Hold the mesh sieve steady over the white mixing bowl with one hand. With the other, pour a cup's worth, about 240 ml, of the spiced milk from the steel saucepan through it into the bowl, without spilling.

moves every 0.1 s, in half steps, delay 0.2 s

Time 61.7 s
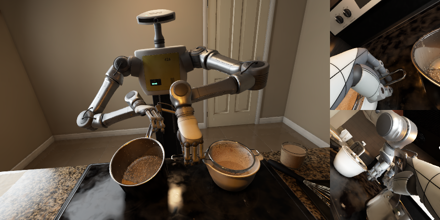C522 R480583395520575437552437442000t525583618i525591635m506578626r489582627e377593461 L508592360497600499476500597012t516467634i525437636m506439634r489431631e587538421

Lt498511500i500488500m500487500r500490500
Lt498510500i500489500m500488500r500485500
Lt499506500r500490500
Lt500502500r500497500
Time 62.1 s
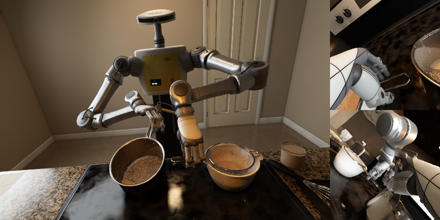C522 R480583395520575437552437442000t525583618i525591635m506578626r489582627e377593461 L508592360497600499476501597041t514480634i525422636m506422635r488420631e587538421

Lt500499500r500502500
hold
hold
hold
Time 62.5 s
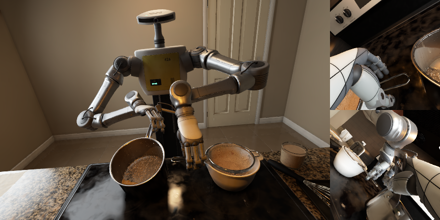C522 R480583395520575437552437442000t525583618i525591635m506578626r489582627e377593461 L508592360497600499476501597050t513483634i525416636m506416635r488415631e587538421

hold
hold
hold
hold
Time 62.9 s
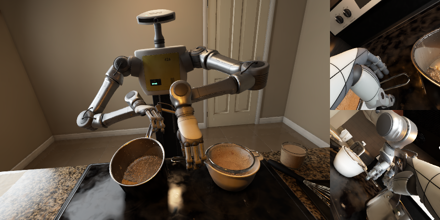C522 R480583395520575437552437442000t525583618i525591635m506578626r489582627e377593461 L508592360497600499476501597050t513482634i525416636m506416635r488415631e587538421

hold
hold
hold
L500494503
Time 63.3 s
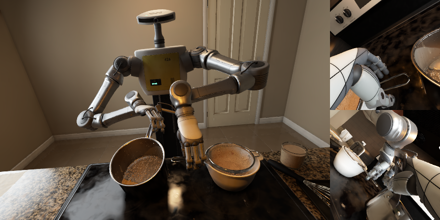C522 R480583395520575437552437442000t525583618i525591635m506578626r489582627e377593461 L508592360497600499476500597050t513482634i525416636m506416635r488415631e587538421

L501486502
L502476503
L502462503
L502446503
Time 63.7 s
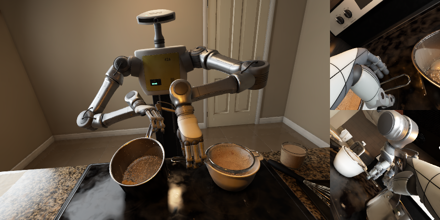C522 R480583395520575437552437442000t525583618i525591635m506578626r489582627e377593461 L508590360497600499476500597050t513482634i525416636m506416635r488415631e587537421

L501430502e502456496
L502418503
L502418503
L502436503
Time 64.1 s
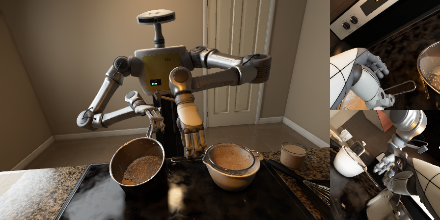C522 R480583395520575437552437442000t525583618i525591635m506578626r489582627e377593461 L509576360497600499476501597050t513482634i525416636m506416635r488415631e588529420

L500462503
hold
L501496502
hold
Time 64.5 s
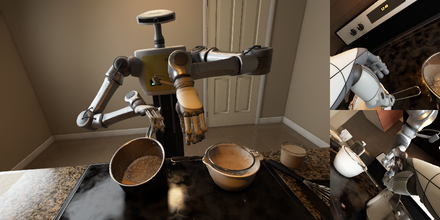C522 R480583395520575437552437442000t525583618i525591635m506578626r489582627e377593461 L509567360497600499476501597050t513482634i525416636m506416635r488415631e588524420

hold
L500498503
hold
hold
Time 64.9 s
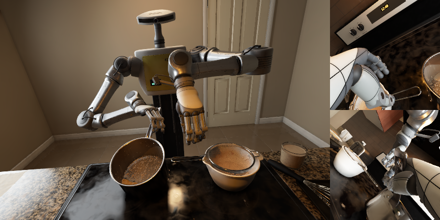C522 R480583395520575437552437442000t525583618i525591635m506578626r489582627e377593461 L509567360497600499476500597050t513482634i525416636m506416635r488415631e588524420

hold
hold
hold
hold
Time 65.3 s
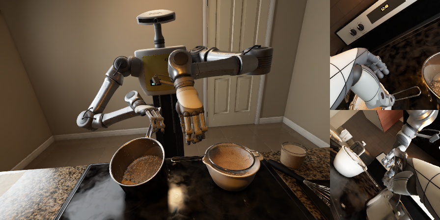C522 R480583395520575437552437442000t525583618i525591635m506578626r489582627e377593461 L509567360497600499476500597050t513482634i525416636m506416635r488415631e588524420

hold
hold
hold
hold
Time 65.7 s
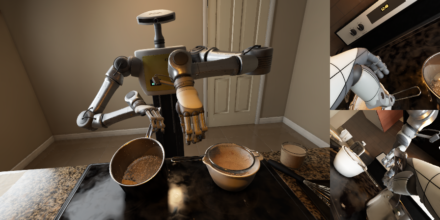C522 R480583395520575437552437442000t525583618i525591635m506578626r489582627e377593461 L509567360497600499476501597050t513482634i525416636m506416635r488415631e588524420

hold
hold
hold
hold
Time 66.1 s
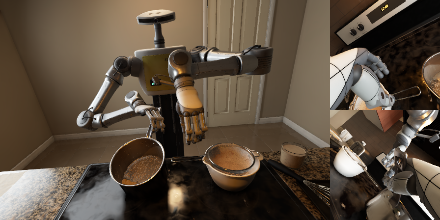C522 R480583395520575437552437442000t525583618i525591635m506578626r489582627e377593461 L509567360497600499476501597050t513482634i525416636m506416635r488415631e588524420

hold
hold
hold
hold
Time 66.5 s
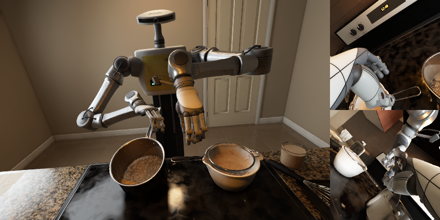C522 R480583395520575437552437442000t525583618i525591635m506578626r489582627e377593461 L509567360497600499476500597050t513482634i525416636m506416635r488415631e588524420

hold
hold
hold
hold
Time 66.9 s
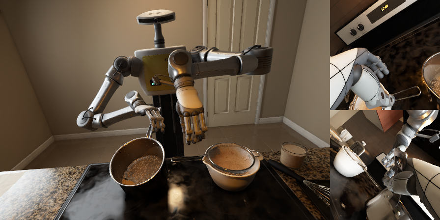C522 R480583395520575437552437442000t525583618i525591635m506578626r489582627e377593461 L509567360497600499476500597050t513482634i525416636m506416635r488415631e588524420

hold
hold
hold
hold
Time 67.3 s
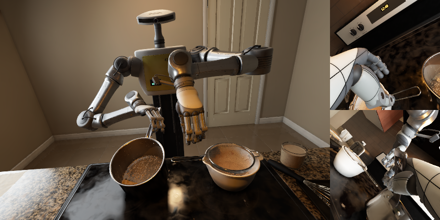C522 R480583395520575437552437442000t525583618i525591635m506578626r489582627e377593461 L509567360497600499476500597050t513482634i525416636m506416635r488415631e588524420

hold
hold
hold
hold
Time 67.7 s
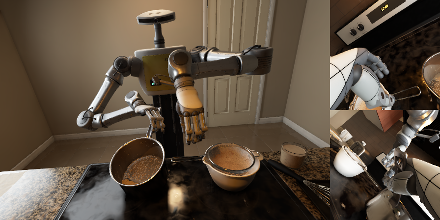C522 R480583395520575437552437442000t525583618i525591635m506578626r489582627e377593461 L509567360497600499476500597050t513482634i525416636m506416635r488415631e588524420

hold
hold
hold
hold
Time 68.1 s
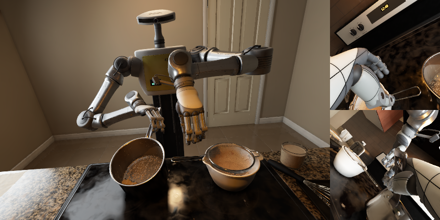C522 R480583395520575437552437442000t525583618i525591635m506578626r489582627e377593461 L509567360497600499476500597050t513482634i525416636m506416635r488415631e588524420

hold
hold
hold
hold
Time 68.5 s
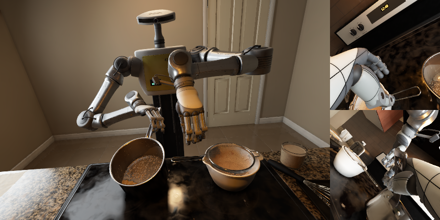C522 R480583395520575437552437442000t525583618i525591635m506578626r489582627e377593461 L509567360497600499476500597050t513482634i525416636m506416635r488415631e588524420

hold
hold
hold
hold
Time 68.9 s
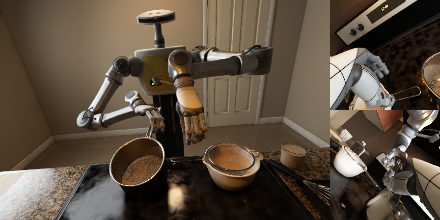C522 R480583395520575437552437442000t525583618i525591635m506578626r489582627e377593461 L509567360497600499476500597050t513482634i525416636m506416635r488415631e588524420

hold
hold
hold
hold
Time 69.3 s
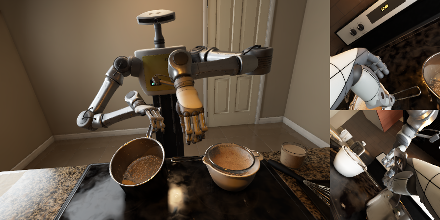C522 R480583395520575437552437442000t525583618i525591635m506578626r489582627e377593461 L509567360497600499476501597050t513482634i525416636m506416635r488415631e588524420

hold
hold
hold
hold
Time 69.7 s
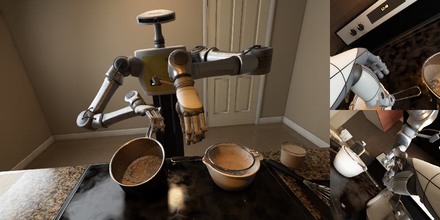C522 R480583395520575437552437442000t525583618i525591635m506578626r489582627e377593461 L509567360497600499476501597050t513482634i525416636m506416635r488415631e588524420

hold
hold
hold
hold
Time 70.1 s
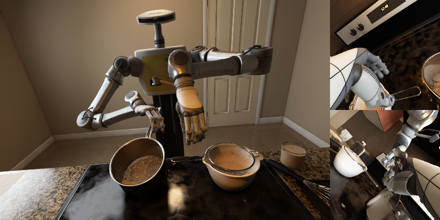C522 R480583395520575437552437442000t525583618i525591635m506578626r489582627e377593461 L509567360497600499476500597050t513482634i525416636m506416635r488415631e588524420

hold
hold
hold
hold
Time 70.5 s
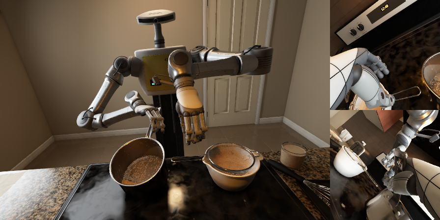C522 R480583395520575437552437442000t525583618i525591635m506578626r489582627e377593461 L509567360497600499476500597050t513482634i525416636m506416635r488415631e588524420

hold
hold
hold
hold
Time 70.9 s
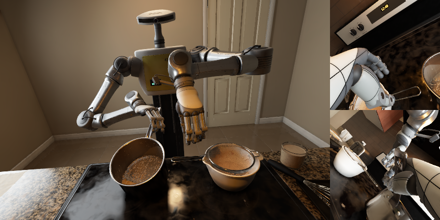C522 R480583395520575437552437442000t525583618i525591635m506578626r489582627e377593461 L509567360497600499476501597050t513482634i525416636m506416635r488415631e588524420

hold
hold
hold
hold
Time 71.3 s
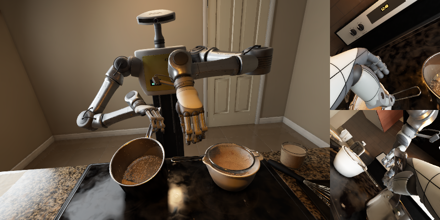C522 R480583395520575437552437442000t525583618i525591635m506578626r489582627e377593461 L509567360497600499476500597050t513482634i525416636m506416635r488415631e588524420

hold
hold
hold
hold
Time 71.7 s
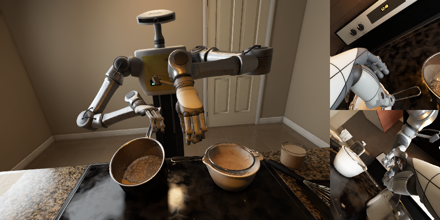C522 R480583395520575437552437442000t525583618i525591635m506578626r489582627e377593461 L509567360497600499476500597050t513482634i525416636m506416635r488415631e588524420

hold
hold
hold
hold
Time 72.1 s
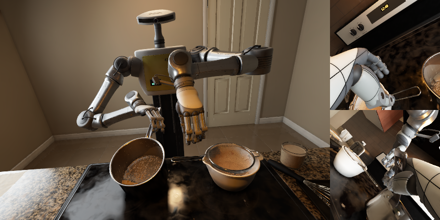C522 R480583395520575437552437442000t525583618i525591635m506578626r489582627e377593461 L509567360497600499476500597050t513482634i525416636m506416635r488415631e588524420

hold
hold
hold
hold
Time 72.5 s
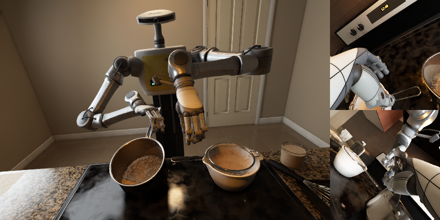C522 R480583395520575437552437442000t525583618i525591635m506578626r489582627e377593461 L509567360497600499476501597050t513482634i525416636m506416635r488415631e588524420

hold
hold
hold
hold
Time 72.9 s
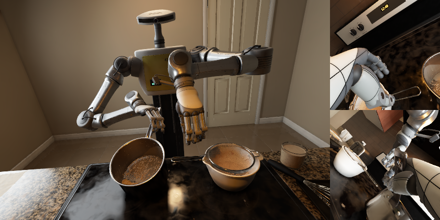C522 R480583395520575437552437442000t525583618i525591635m506578626r489582627e377593461 L509567360497600499476500597050t513482634i525416636m506416635r488415631e588524420

hold
hold
hold
hold
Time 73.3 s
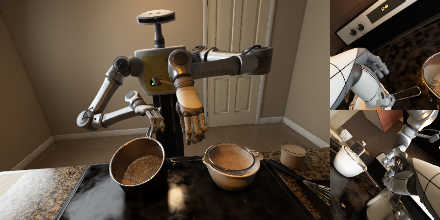C522 R480583395520575437552437442000t525583618i525591635m506578626r489582627e377593461 L509567360497600499476500597050t513482634i525416636m506416635r488415631e588524420

hold
hold
hold
R503502505
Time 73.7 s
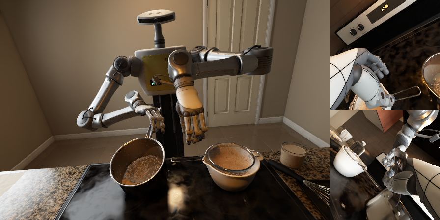C522 R480583395520575437552437442000t525583618i525591635m506578626r489582627e377593461 L509567360497600499476500597050t513482634i525416636m506416635r488415631e588524420

R506508508498502501500
R509518513497502502500
R513526515495502503500
R517534517493502505500
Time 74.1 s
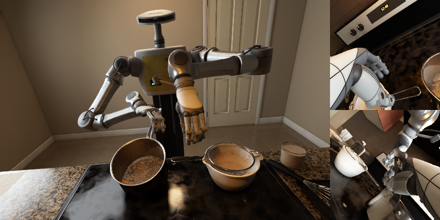C522 R481585396520574436552437442000t525583618i525591635m506578626r489583627e378594461 L509567360497600499476500597050t513482634i525416636m506416635r488415631e588524420

R520538518493502505500
R522538517493502505500m500502503r500500502
R520534515495502503500r500498502e520520518
R515528511497502502500m500502503r500496502e516516513
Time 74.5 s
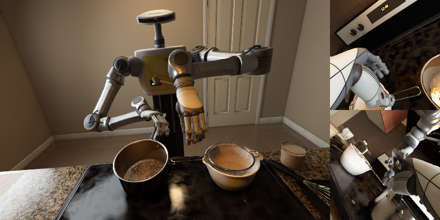C522 R485592399517571432553435445000t525583618i525591635m506578626r489584627e382600467 L509567360497600499476500597050t513482634i525416636m506416635r488415631e588524420

R513522508497502502500m500503503r500497502e515514511
R513518505m500503503r500500502e516510506
R517512500m500503503r500504502e518506497
R521508495504500499500m500504502r500507500e521504488
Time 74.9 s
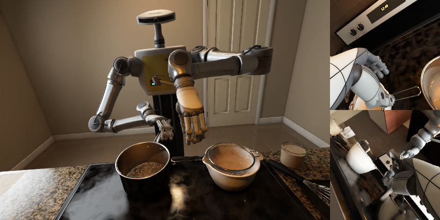C522 R488599400514569429553434447000t525583618i525591635m506583632r489582631e387605472 L509567360497600499476501597050t513482634i525416636m506416635r488415631e588524420

R525506490m500504502r500505500e523502481
R526504489503500498500m500504502e524502478
R526502489503498498500
R520500491503498498500
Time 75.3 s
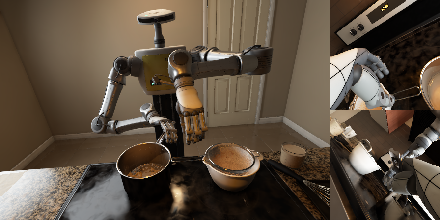C522 R492600399514570430553435446000t525583618i525591635m506587634r489588631e390606470 L509567360497600499476501597050t513482634i525416636m506416635r488415631e588524420

R515498494
R508498497502500499500
hold
R500498503
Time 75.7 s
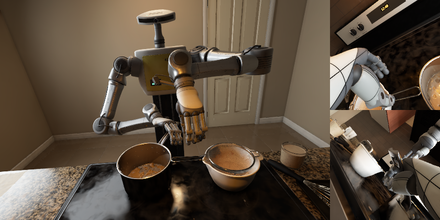C522 R497601397516571432553435445000t525583618i525591635m506589635r489589631e394606467 L509567360497600499476500597050t513482634i525416636m506416635r488415631e588524420

hold
hold
hold
R502500499
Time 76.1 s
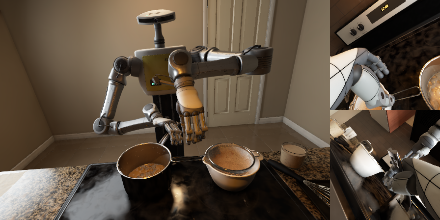C522 R497601397516571432552435445000t525583618i525591635m506589635r489589631e394606467 L509567360497600499476501597050t513482634i525416636m506416635r488415631e588524420

R507500495
R512500489502500499500
R517498486504498499500
R520500481504498499500
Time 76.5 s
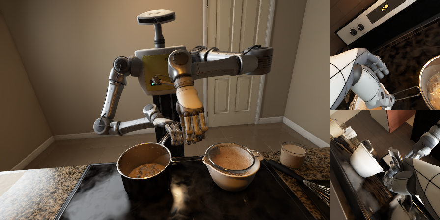C522 R498601396516572432552435444000t525583618i525591635m506589635r489589631e395607466 L509567360497600499476501597050t513482634i525416636m506416635r488415631e588524420

R523500477503498498500
R523500474505498497500
R523500474505498497500
R521500478505500497500
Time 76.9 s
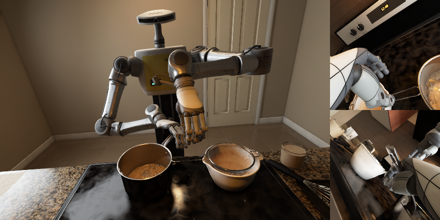C522 R502602391518573434552436443000t525583618i525591635m506589635r489589631e399606462 L509567360497600499476501597050t513482634i525416636m506416635r488415631e588524420

R516500481503500498500e514490478
R511500487
R507498493502498499500
R503498498
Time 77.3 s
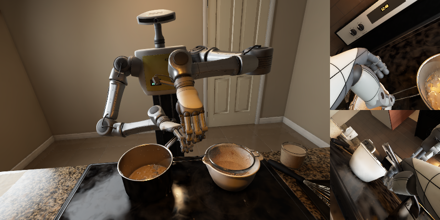C522 R506602386520575437552437442000t525583618i525591635m506589635r489589631e403605458 L509567360497600499476501597050t513482634i525416636m506416635r488415631e588524420

hold
hold
hold
hold
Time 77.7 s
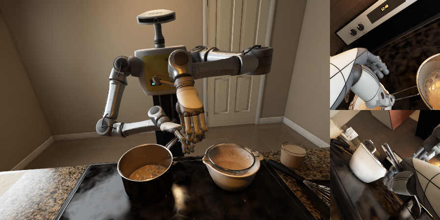C522 R507602385520575437552437442000t525583618i525591635m506589635r489589631e403604457 L509567360497600499476500597050t513482634i525416636m506416635r488415631e588524420

Rt499497501i500506500m500505500r500506500
Rt498490505m500508500r500508500
Rt499492502
Rt498488505
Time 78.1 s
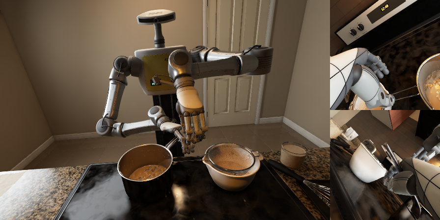C522 R507602385520575437552437442000t525581619i525595635m506593635r489593632e403604457 L509567360497600499476500597050t513482634i525416636m506416635r488415631e588524420

Rt497487506
Rt497484508
Rt497483507
Rt497484506
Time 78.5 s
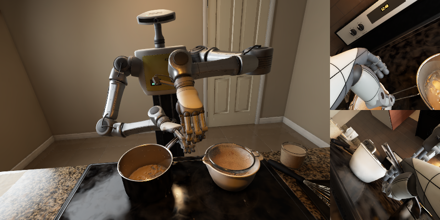C522 R507602385520575437552437442013t522568625i525596635m506596635r489596631e403604457 L509567360497600499476500597050t513482634i525416636m506416635r488415631e588524420

Rt497484505
Rt497484504
Rt497484503
Rt497485502
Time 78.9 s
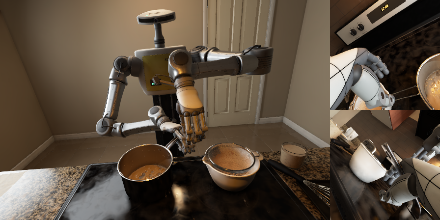C522 R507602385520575437552437442032t518548632i525596635m506596635r489596631e403604457 L509567360497600499476500597050t513482634i525416636m506416635r488415631e588524420

Rt497485501
Rt497485500
Rt497484500
Rt497484499
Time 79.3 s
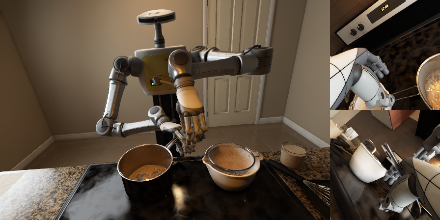C522 R507602385520575437552437442051t515529635i525596635m506596635r489596631e403604457 L509567360497600499476500597050t513482634i525416636m506416635r488415631e588524420

hold
hold
hold
Rt500499500
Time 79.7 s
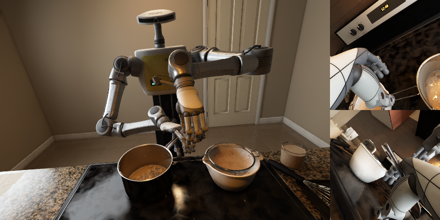C522 R507602385520575437552437442068t512512634i525596635m506596635r489596631e403604457 L509567360497600499476500597050t513482634i525416636m506416635r488415631e588524420

hold
hold
hold
hold
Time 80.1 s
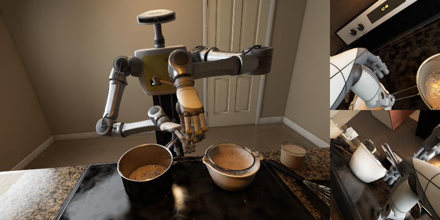C522 R507602385520575437552437442070t512511634i525596635m506596635r489596631e403604457 L509567360497600499476500597050t513482634i525416636m506416635r488415631e588524420

hold
hold
hold
hold
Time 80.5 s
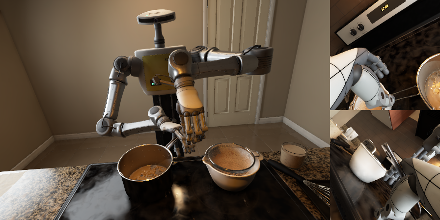C522 R507602385520575437552437442070t512511634i525596635m506596635r489596631e403604457 L509567360497600499476500597050t513482634i525416636m506416635r488415631e588524420

hold
hold
hold
hold
